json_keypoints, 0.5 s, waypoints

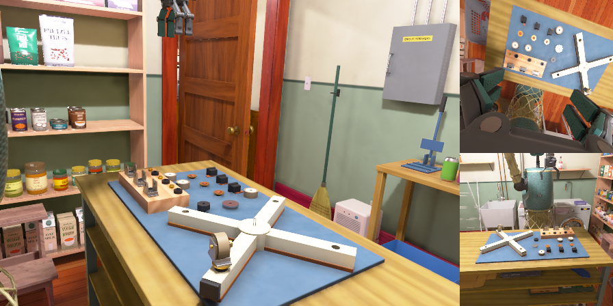R 634 52 527, 0 0 -100, 0 -100 0, 112. Base. Camera 205 -921 449, 54 81 -25, 84 -54 5
{"arm": {"points": [634.2, 51.8, 647.4, 634.2, 117.8, 527.5, 634.2, -14.1, 527.4]}, "base": [0.0, 0.0, 0.000]}

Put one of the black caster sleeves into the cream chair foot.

{"arm": {"points": [633.7, 87.1, 652.4, 628.5, 153.1, 532.6, 638.9, 21.6, 532.3]}}
